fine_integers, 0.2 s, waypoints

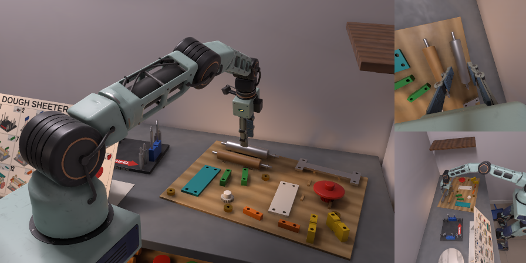R 796 -54 888, 28 1 -96, 96 2 29, 44. Base. Camera -392 -474 1509, 80 41 -44, 47 -88 2
79576,-5430,88791,20457,20961,3131,4370,0,0,0

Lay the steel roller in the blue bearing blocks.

80335,-5373,86891,20505,20929,3123,4372,-52,52,2
